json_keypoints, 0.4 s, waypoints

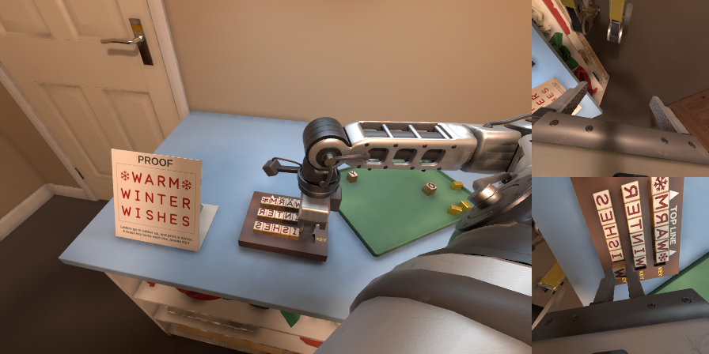R 283 -295 62, 0 0 -100, 66 -75 0, 21. L 283 189 277, 0 0 -100, 0 100 0, 110. Base. Head -37 43. Camera 106 -50 474, 58 -44 -68, -61 -79 0
{"right": {"points": [282.8, -295.6, 182.4, 269.1, -279.8, 62.4, 296.1, -310.5, 62.3]}, "left": {"points": [283.4, 189.3, 397.0, 283.3, 254.2, 277.0, 283.3, 124.2, 277.1]}, "base": [0.0, 0.0, 0.000], "head": [-0.653, 0.751]}

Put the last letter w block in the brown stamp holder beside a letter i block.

{"right": {"points": [281.9, -295.2, 168.2, 271.3, -282.7, 48.2, 292.4, -306.7, 48.1]}}
